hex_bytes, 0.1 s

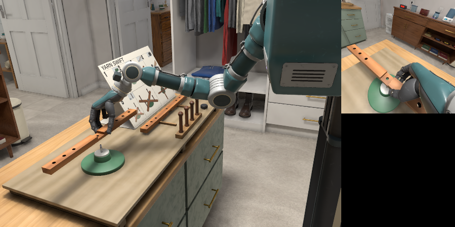R -248 463 932, 0 92 -40, -99 6 14, 27, tips 23 26 126, 23 69 125, 3 67 126, -13 58 119, -21 38 54. Base. Camera 619, -2 40 91, 100 4 0

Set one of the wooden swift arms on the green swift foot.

7F07F58167F581B818E0C800800800800800800800800800800800800800800800800800800
